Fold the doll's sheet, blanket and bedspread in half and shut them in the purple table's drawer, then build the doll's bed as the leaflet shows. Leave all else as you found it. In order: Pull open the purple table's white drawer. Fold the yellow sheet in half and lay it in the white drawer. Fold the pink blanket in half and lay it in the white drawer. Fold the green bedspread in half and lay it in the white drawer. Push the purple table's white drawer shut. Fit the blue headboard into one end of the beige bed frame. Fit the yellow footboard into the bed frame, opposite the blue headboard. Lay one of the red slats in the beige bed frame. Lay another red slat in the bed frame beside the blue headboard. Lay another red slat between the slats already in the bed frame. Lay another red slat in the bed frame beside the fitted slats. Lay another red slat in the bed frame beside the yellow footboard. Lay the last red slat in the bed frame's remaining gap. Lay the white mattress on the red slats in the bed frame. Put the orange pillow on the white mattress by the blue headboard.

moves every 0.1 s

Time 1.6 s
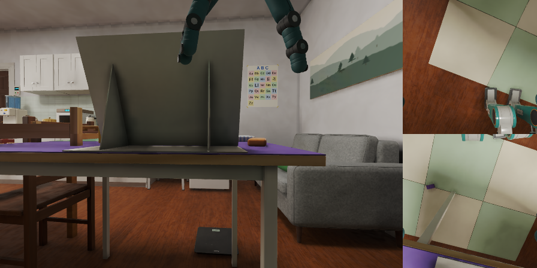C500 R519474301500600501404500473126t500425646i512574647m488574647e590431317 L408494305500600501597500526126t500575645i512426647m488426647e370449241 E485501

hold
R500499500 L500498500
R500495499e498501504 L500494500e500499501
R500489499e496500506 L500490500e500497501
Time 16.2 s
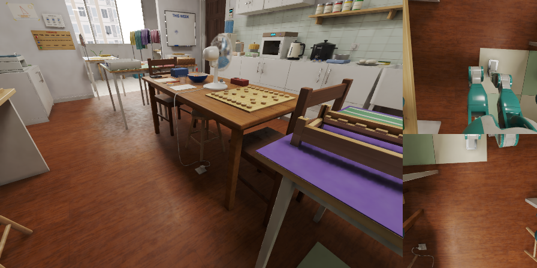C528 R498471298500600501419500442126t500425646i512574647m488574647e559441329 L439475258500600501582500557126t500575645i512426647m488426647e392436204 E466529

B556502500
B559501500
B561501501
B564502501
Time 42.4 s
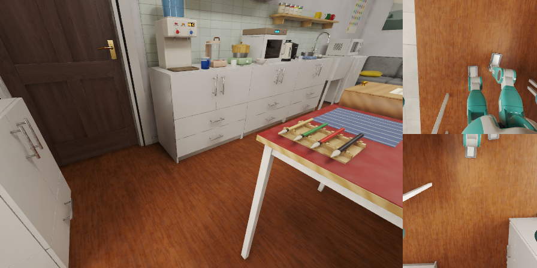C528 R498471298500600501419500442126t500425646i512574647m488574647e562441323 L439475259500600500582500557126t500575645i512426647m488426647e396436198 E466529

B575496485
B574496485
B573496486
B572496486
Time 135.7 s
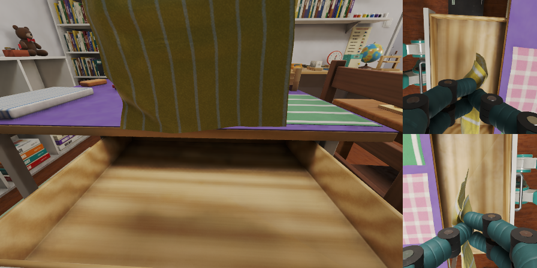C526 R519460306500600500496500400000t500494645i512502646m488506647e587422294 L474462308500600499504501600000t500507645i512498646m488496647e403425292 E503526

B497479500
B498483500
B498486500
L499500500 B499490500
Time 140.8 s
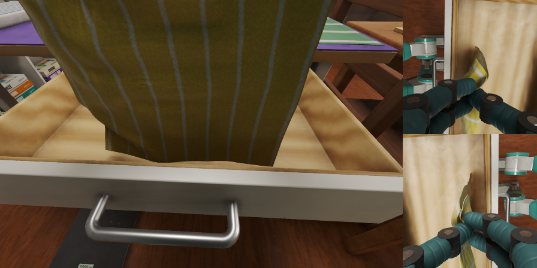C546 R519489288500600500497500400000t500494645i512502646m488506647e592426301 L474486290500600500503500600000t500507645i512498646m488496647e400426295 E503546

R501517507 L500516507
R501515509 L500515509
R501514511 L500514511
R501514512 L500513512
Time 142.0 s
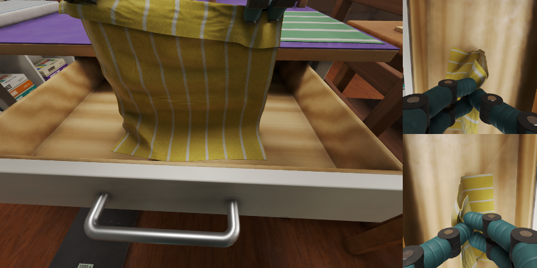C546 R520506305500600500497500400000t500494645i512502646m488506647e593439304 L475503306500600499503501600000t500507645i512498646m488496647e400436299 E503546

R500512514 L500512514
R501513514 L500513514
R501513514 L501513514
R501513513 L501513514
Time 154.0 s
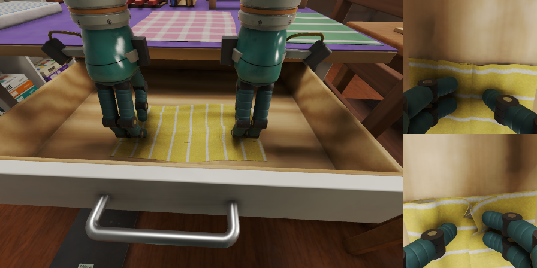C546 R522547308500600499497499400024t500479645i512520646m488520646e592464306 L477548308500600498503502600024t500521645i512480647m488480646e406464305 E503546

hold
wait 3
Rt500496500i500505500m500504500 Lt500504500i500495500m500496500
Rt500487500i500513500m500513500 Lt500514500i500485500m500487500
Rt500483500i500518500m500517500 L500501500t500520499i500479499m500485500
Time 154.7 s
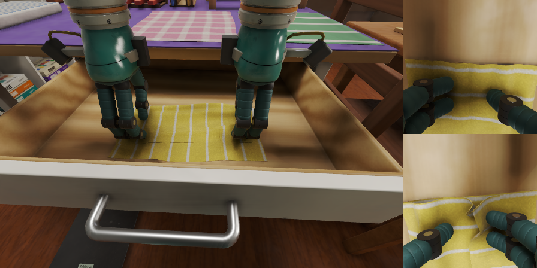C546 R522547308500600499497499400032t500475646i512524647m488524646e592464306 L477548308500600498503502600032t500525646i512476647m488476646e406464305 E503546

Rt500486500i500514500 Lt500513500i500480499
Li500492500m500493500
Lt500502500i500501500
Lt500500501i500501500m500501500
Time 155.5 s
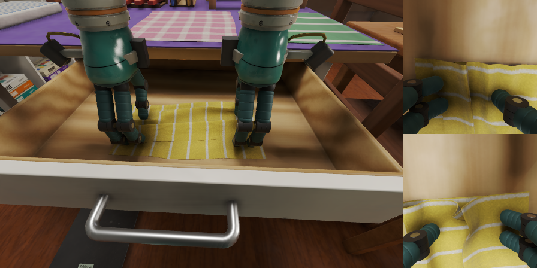C546 R522547307500600499497499400059t500461646i512538646m488537646e592464306 L477548307500600498503502600042t500528644i512467646m488472646e406464305 E503546

R500500497 L500500497t500496500i500505500m500505500
R500500496 L499500497
R500500496 L499500497t500500501
R500500496 L500500497
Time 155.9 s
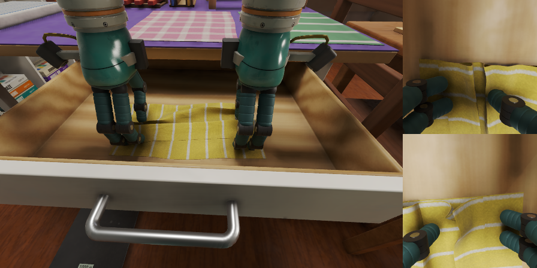C546 R522547306500600499497499400059t500461646i512538646m488537646e592465306 L477548306500600498503502600036t500526645i512470646m488476646e406464305 E503546

R500500497 L500500497
R500500497 L500500496
R499500496 L500500497
R499500497 L500501498
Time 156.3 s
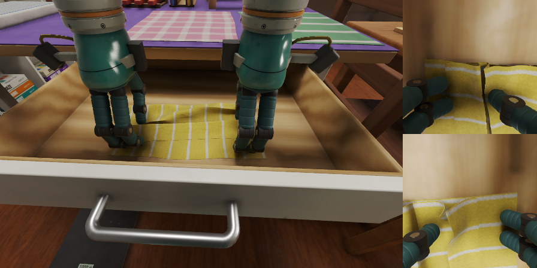C546 R521547304500600499497499400059t500461646i512538646m488537646e592465306 L477548304500600498503502600036t500527645i512471646m488476646e406464305 E503546

R500500498 L500501498t500510501i500494501m500489501
L500500499m500488501
Lt500511500i500494500
Lt500508500
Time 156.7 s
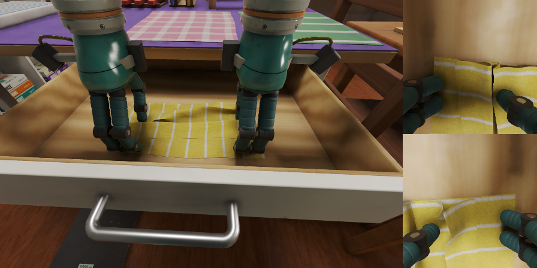C546 R522547304500600499497499400059t500461646i512538646m488537646e592465306 L477548304500600498503502600052t500535646i512465647m488466647e406464305 E503546

Lt500506500
Lt500502500
Lt500499500
hold
Lt500498500
hold
R500499500 L500499500t500498500
R500496500 L500496500
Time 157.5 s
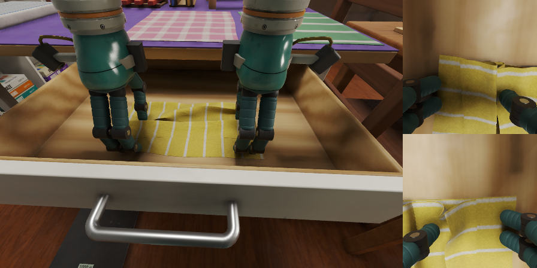C546 R522547304500600499497499400059t500461646i512538646m488537646e592465306 L477548304500600498503502600056t500538645i512464647m488464647e406464305 E503546

R500494500 L500494500501500500500
R499493500 L500493500
R500494500 L500494500
hold
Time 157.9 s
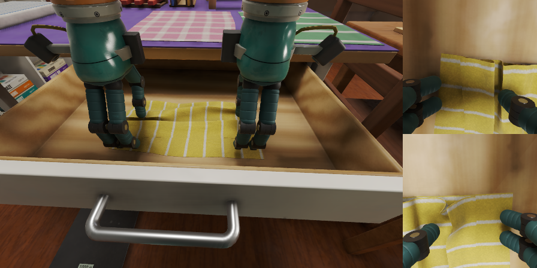C546 R521544304500600499497499400059t500461646i512538646m488537646e592463306 L477545304500600499503501600055t500537645i512464647m488464647e406463305 E503546

R500499500
hold
hold
R500500501t500507500i500493500m500493500 L500500501t500493500i500507500m500507500
R500500503t500512500i500488500m500488500 L500500503t500498500i500502500m500502500
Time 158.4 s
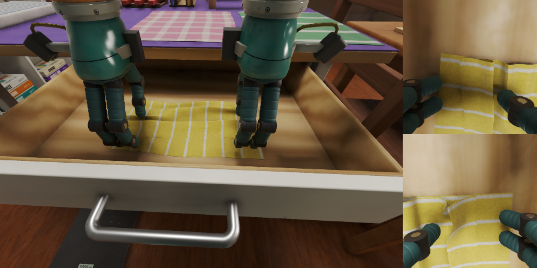C546 R521544304500600499497499400054t500464646i512535647m488535646e592463306 L477545304500600499503501600050t500534645i512466647m488467647e405463305 E503546

R500500504500500499500t500512500i500488500m500488500 L501500504t500489498i500509499m500509499
R500500504t500512500i500488500m500488500 L501499505t500495500i500505500m500505500
R500500505t500504499i500497500m500497500 L500499506m500505500
R500500505t500513496i500490498m500491498 L500500506t500500501i500501500m500501500
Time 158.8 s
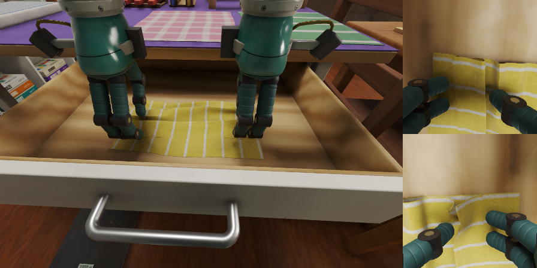C546 R521544306501600499497499400031t500476645i512524647m488524646e592463306 L477545307500600499503501600039t500528645i512472646m488472647e406462305 E503546

R500500505t500502500i500498500m500499500 L500500506t500489497i500508498m500509498
R500500505t500511497i500491498m500491498 L501500506t500498500i500503500m500502500
R500500505t500497502i500500501m500500501 L501500506t500493498i500506499m500506499
R500500505t500506499i500494499m500495499 L500500506t500504502i500498501m500498501
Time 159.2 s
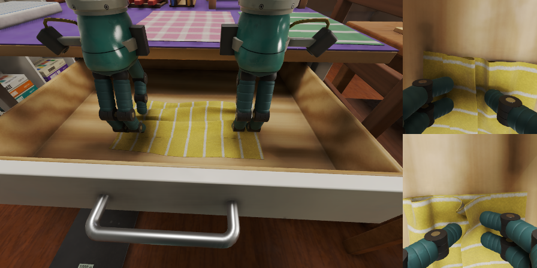C546 R521544308501600499497499400019t500482644i512518646m488518646e592463306 L477545309500600499503501600028t500523644i512477646m488477646e406462305 E503546

R500500504t500495502i500503501m500502501 L500499505
R500499503m500502501 L500499503
L500500502
R500500501 Lt500501500
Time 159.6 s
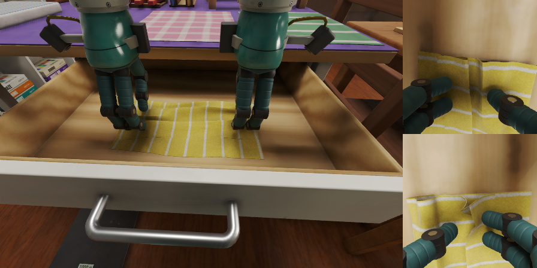C546 R521543309501600499497499400024t500479645i512520646m488520647e592463306 L477545310500600499503501600034t500526646i512474646m488475647e406462305 E503546

hold
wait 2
R500501499 L500501500
R500503499 L500503500
R500504500 L500504499
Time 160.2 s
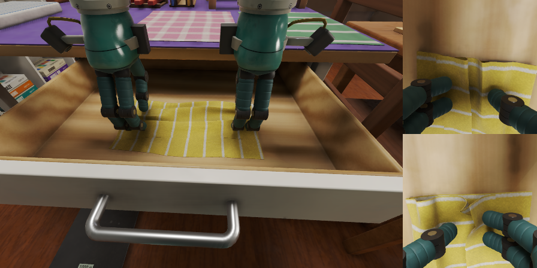C546 R521544309501600499497499400024t500479645i512520646m488520647e592463306 L477545311500600499503501600034t500527646i512474646m488475647e406463305 E503546

R500505500 L500505499
R500505500 L500505500
R500505500 L500505500
R500504500 L500504500
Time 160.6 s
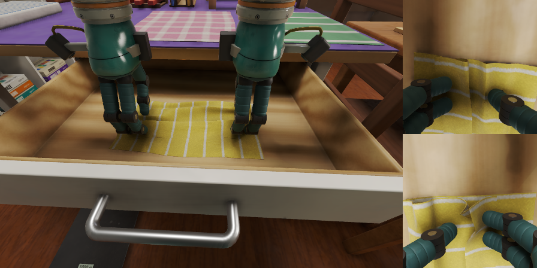C546 R521546309501600499497499400024t500479645i512520646m488520647e591464306 L477547310500600499503501600034t500527646i512474646m488475647e406464305 E503546

R500503500 L500503500
R500502500
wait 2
Lm500499500
hold
R500501500 L500501500
L500502500
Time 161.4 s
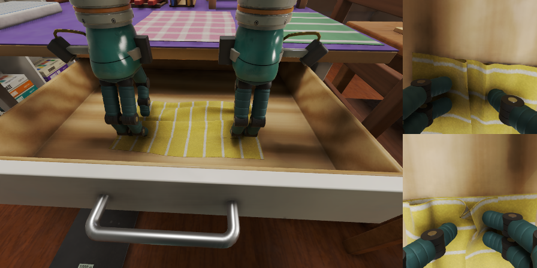C546 R521547309500600499497499400024t500479645i512520646m488520647e591465306 L477548310500600499503501600034t500526645i512474646m488475646e407464305 E503546

R500502500
Rm500501500
R500502500 L500503500t500501500
R500503500
Rt500499500
L500502500
Li500501501m500499501
hold
R500502500t500499501
Ri500501501
Rt500494501i500506501m500507501 Lt500505500i500496500m500494500
R500502498t500483500i500516500m500517500 L500502498t500515500i500485500m500484500
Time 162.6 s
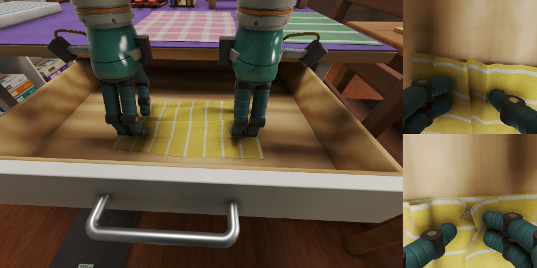C545 R521547309500600499497499400027t500477646i512521646m488522646e591465306 L477548310500600499503501600038t500528645i512474647m488473647e407464305 E503546

R500503496t500473500i500527500m500527500 L500502497499500500500t500525499i500476499m500474499
R500503496t500473498i500528499m500528499 L499502495t500525499i500474499m500474499
R500502495i500523498m500523498 L499502496t500520498i500479498m500479498
R500502494t500496499i500516498m500515498 L499502496i500487498
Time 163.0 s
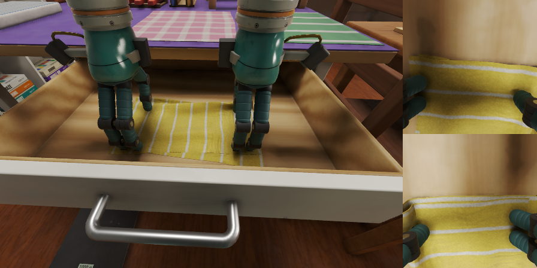C546 R521547307501600499497499400082t500450644i512549645m488549645e591465306 L477548309500600498503502600090t500554644i512448646m488446646e406465305 E503546

R500502495t500508500i500496500m500496500 L500502496t500494500i500504500m500504500
R500501496t500520500i500481501m500480501 L500502496t500478501i500519501m500519501
R500502495t500529497i500471499m500471499 L500501495t500466498i500528500m500528500
R500503496t500529494i500472497m500472497 L499502495t500497501i500503501m500503501
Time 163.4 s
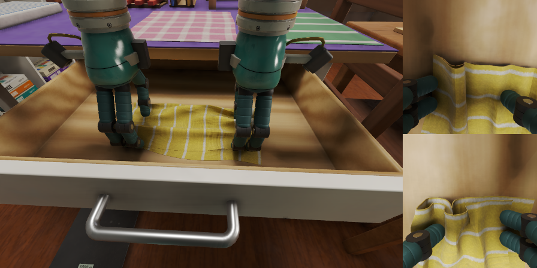C545 R521548305500600499497499400044t500472643i512532645m488533645e591466306 L477548307500600499503501600051t500533644i512465646m488464646e406465305 E503546

R500503496t500520495i500479497m500479497 L499503495m500496501
R500502496t500508499i500487499m500488499 L499503496t500498501i500504500m500504500
R500501496t500500502i500495501m500495501 L499503497t500484498i500516498m500516498
Rt500497504 L499503498
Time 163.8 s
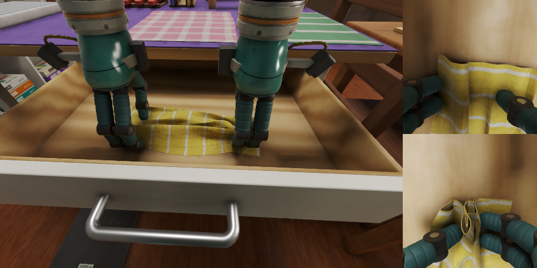C546 R521548304500600499497499400016t500484641i512516644m488517643e591466306 L477548306500600499503501600044t500530644i512469646m488469646e406465305 E503546

R500502500t500496503i500501502m500501502 Lt500490499i500508499m500508499
Lt500497500i500504500m500504500
Rt500496502 L500501499
Rt500496502i500502502m500502502 Lt500501502i500501501m500501501
Rt500496502 Lm500500501
Rt500496502
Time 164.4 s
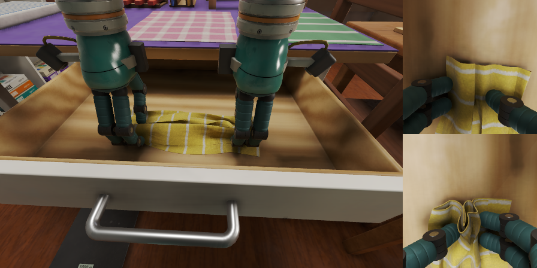C545 R521548304500600499497499400018t500482644i512516645m488517645e591466306 L477548305500600498503502600032t500524644i512475646m488474646e406465305 E503546

R500499500t500495501i500504501m500504501 L500498500t500502501i500499500m500499500
R500495500t500493501i500507501m500507501 L500494500t500504501i500498500m500499500
R500489501501500501500t500493501i500509501m500508501 L501489500500500500500t500504500i500497500m500498500
R500484501t500495501 L501485500t500503500
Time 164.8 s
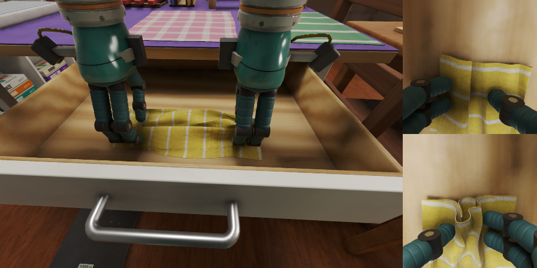C546 R521545304500600500497500400029t500476645i512522646m488522646e592465306 L477546305500600498503502600036t500527645i512474646m488473646e406464305 E503546

R500483500 L500483500
R500484500 L500484500501500500500
R500484500m500501500 L500485500
R500484500 L500485500
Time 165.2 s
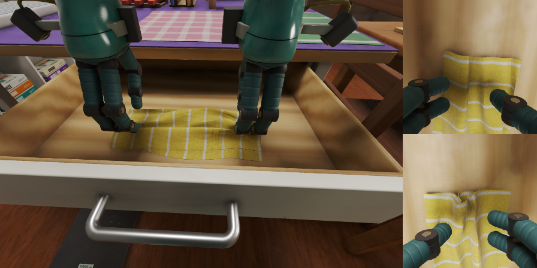C546 R521538303500600500497500400035t500473645i512526647m488525646e593460306 L477539305500600499503501600039t500528645i512472646m488472646e405460304 E503546

R500486501 L500486500
R500489500 L500490500
R500494500 L500495500
L500498500
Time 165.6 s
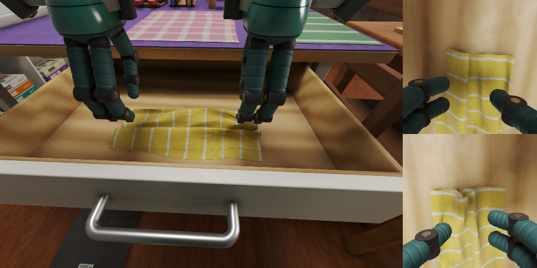C546 R521533304500600500497500400035t500473645i512526647m488526646e593458306 L477535305500600499503501600039t500528645i512472646m488472646e404458304 E503546

hold
hold
R496501499t500504500i500496500m500496500 L501501500t500497500i500503500m500503500
R492501499500501500500t500511500i500489500m500489500 L502501499t500489500i500511500m500511500
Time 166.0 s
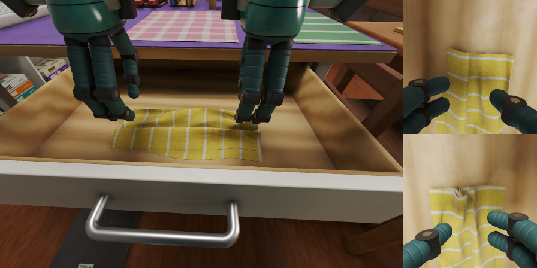C546 R520534303500600500497500400032t500475645i512524647m488524646e593458306 L477534305500600499503501600037t500527645i512473646m488473646e404458304 E503546

R487503498t500507498i500495499m500495499 L502503498501500500500i500511500
R485504498t500502500i500498500m500498500 L502504498t500496500i500504500m500504500
R486506498t500502500i500498500m500498500 L502505498t500494498i500505499m500505499
R489507499t500511497i500491498m500492498 L502506499t500498500i500503500m500502500
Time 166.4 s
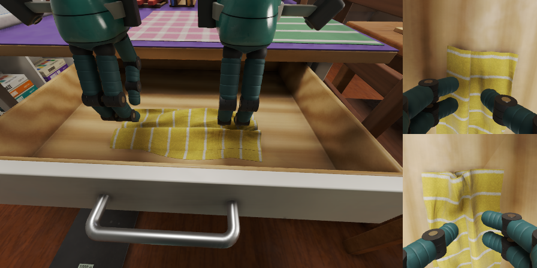C546 R514536303500600500496500400021t500481645i512519646m488519646e587460308 L478536304500600500503500600019t500518644i512482646m488482646e405459305 E503546

R493508499t500502500i500497500m500498500 L501508499t500494499i500505499m500505499
R497508499t500503499i500498499m500498499 L500509499t500486495i500511496m500511496e502502501
R499510500t500510496i500492497m500492497 L500510500t500500501i500501501m500502501
R500511500t500501500i500499500m500499500 L501511500t500496499i500504499m500504499
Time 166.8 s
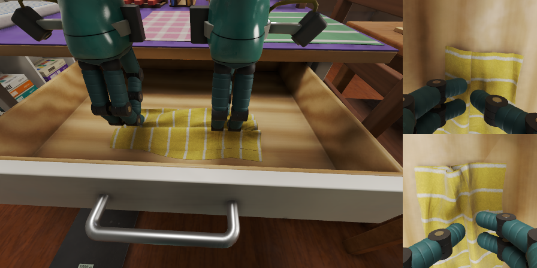C546 R513539303500600500496500400005t500490642i512512644m488512644e585462308 L478540304500600500503500600005t500511643i512488645m488488645e406460305 E503546

R500513500t500508497i500493498m500493498 L500515500500501500500t500507504i500496503m500496503
R500514500t500493504i500504503m500503503 L500515500t500504502i500497501
R500512500t500501500i500499500m500499500e497504500 L500513500
R500509500t500493503i500504502m500504502 L500509500
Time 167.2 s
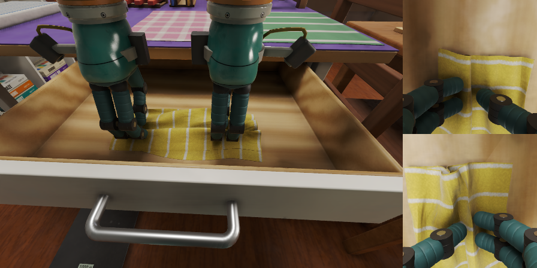C546 R513545303500600500496500400006t500489644i512512646m488512645e584466308 L478546304500600500504500600013t500515645i512485646m488486647e407464305 E503546

R500505500 L500505500t500501500m500499500
hold
Rt500498501
hold
Rt500504500i500496500m500497500 Lt500496500i500504500m500505500
Rt500505500m500496500 Lt500495500
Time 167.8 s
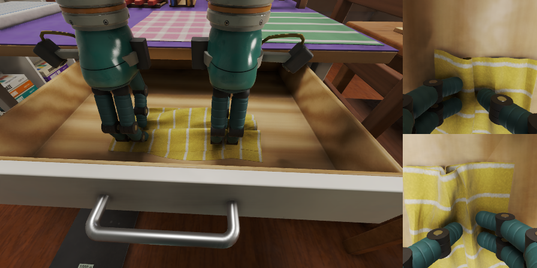C546 R513546302500600500496500400012t500485646i512513646m488514646e584466308 L478547304500600500504500600013t500515645i512485646m488485647e407465305 E503546

Rt500505500i500495500 Li500505500m500506500
Rt500505500i500495500m500496500 Lt500495500i500505500m500506500
Rt500505500i500495500m500496500 Lt500495500i500505500m500506500
Rt500505500i500495500m500496500 Lt500495500i500505500m500506500
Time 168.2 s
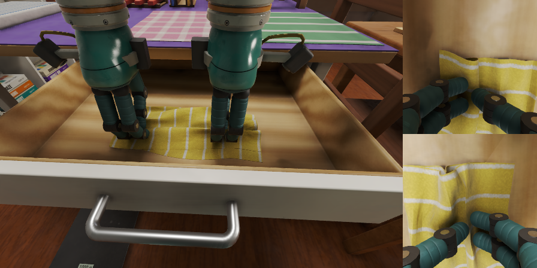C546 R513546302500600500496500400000t500491646i512508647m488510646e584466308 L478547304500600500504500600000t500509645i512491647m488492647e407465305 E503546

Rt500505500i500495500m500495500 Lt500495500i500505500m500506500
Rt500505500i500495500m500495500 Lt500495500i500505500m500506499
Rt500506500i500494500m500495500 Lt500495500i500505500
Rt500502499i500494499m500494499 Lt500497500i500503500m500502499
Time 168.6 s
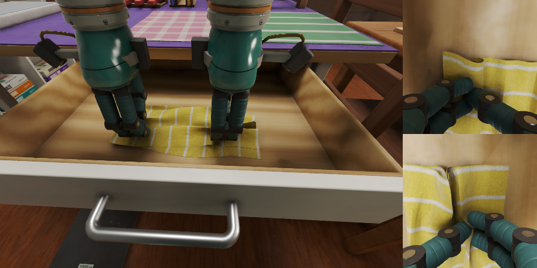C546 R513546302500600500496500400000t500493647i512506648m488507648e584466308 L478547304500600500504500600000t500505646i512495647m488497647e407465305 E503546

Rt500505498i500496498m500497499 Lt500489494i500509496m500510495
Rt500516492i500488494m500488495 Lt500479487i500517491m500519491
Rt500526486i500481490m500482491 Lt500472481i500522487m500524486
Rt500531480i500475486m500476487 Lt500475483m500522487
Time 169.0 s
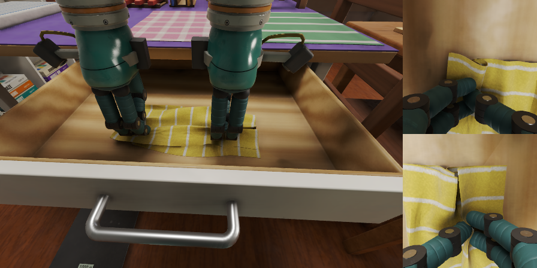C546 R513546302500600500496500400000t500494647i512505648m488506648e584466308 L478547304500600500504500600000t500501644i512498646m488500646e407465305 E503546

Lm500520488
Rt500529481 Lt500477485i500519489
hold
hold
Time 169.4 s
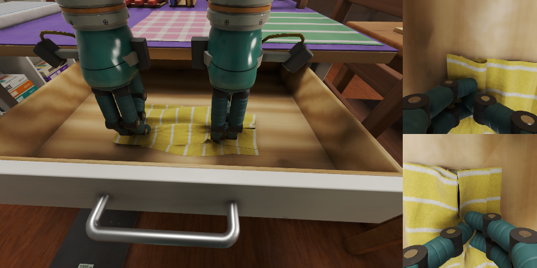C546 R513546303499600500496500400000t500495646i512503647m488505647e584466308 L478547304500600500504500600000t500500644i512499646m488501646e407465305 E503546

hold
hold
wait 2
R500497500 L500497501
R500494501 L500494502
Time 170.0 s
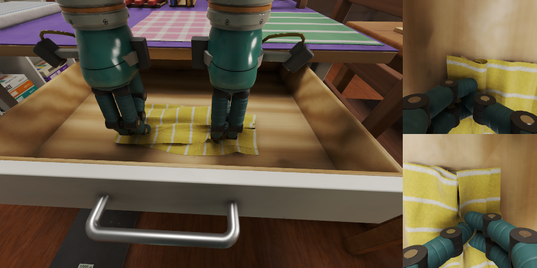C546 R513545302500600500496500400000t500495646i512503647m488505647e584466308 L478546304500600500504500600000t500500644i512499646m488501646e407465305 E503546

R500489503 L500489503500499500500
R500485504500499500500 L500485504
R500482505 L500483505
R500482505 L500483505
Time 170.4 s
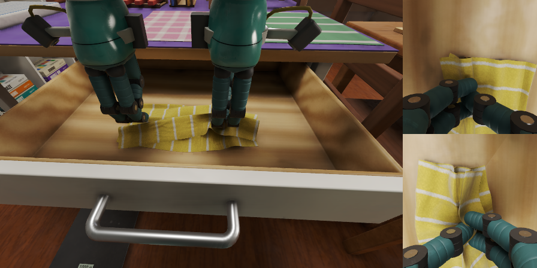C546 R513539304500600500497500400000t500495646i512503647m488505647e585462308 L478541306500600500503500600000t500500643i512499646m488501646e406461305 E503546

R500482505500500499500 L501482505
R500482505 L501482505t500505502i500497501m500496501
R501482506 L500482505t500506502i500496501m500494501e499486500
R500483506 L500482505
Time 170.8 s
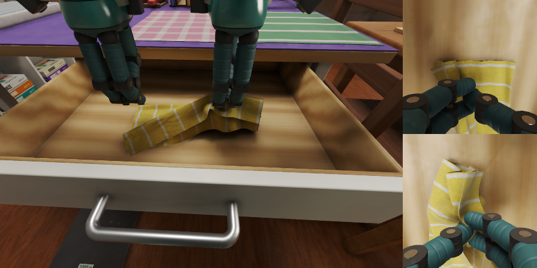C546 R513533306501600500497500400000t500495646i512503647m488505647e585457308 L478534307500600500503500600000t500502644i512497646m488499646e406456305 E503546

R500483506 L500483505t500503500i500499500
R500483506 L500483506t500502500
R500482506 L501483506i500501500m500499501
R500482506 L501483506t500501499m500499500
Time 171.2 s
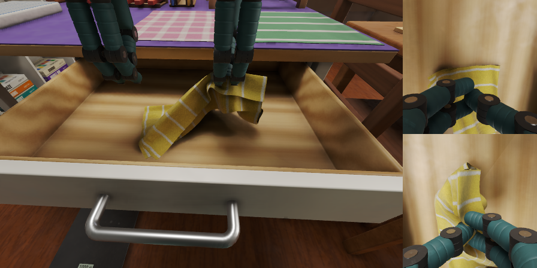C546 R513524309500600500497500400000t500495646i512503647m488505647e586453308 L478525310500600500503500600000t500503644i512496646m488497646e405452305 E503546

R501483506 L500483506t500501500
R500484506e501488499 L500484506
R500488504e501489499 L500488504t500501500
R500492503 L500492503m500498501
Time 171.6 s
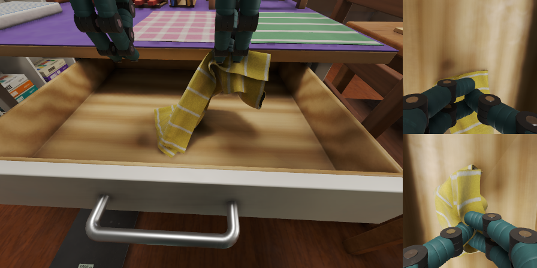C546 R513518311500600500497500400000t500495646i512503647m488505647e586449308 L478519312500600500503500600000t500504643i512497646m488498645e405448304 E503546

L500496501
Lm500497501
Lt500501500
hold
R500499500 Lt500502500i500499500m500497501
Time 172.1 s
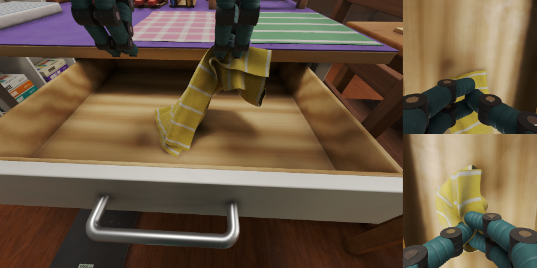C546 R513517311501600500497500400000t500495646i512503647m488505647e586448308 L478518313500600500503500600000t500504643i512497646m488498645e405448304 E503546

R500497500 L499499500500500499500t500508501i500493501m500491502
R500494500 L497498501500500498500t500520502i500482501m500479502
R500489500 L494496501500500496500t500525502i500481501m500475502
R500483501 L491494501500500494500t500521501i500479500m500479500
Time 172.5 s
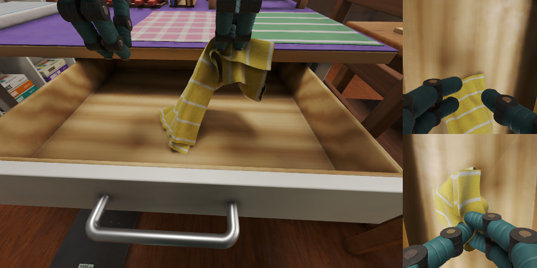C546 R513513311501600500497500400000t500495646i512503647m488505647e586447308 L477517313504600500503500600027t500524645i512482647m488478648e402448302 E503546

R500478501 L490493501499500492500t500511500
R500475501 L489492501499500491500i500492500m500495499
R500474501499500501500 L489492502500500491500m500499500
R500474501 L489491502500500490500
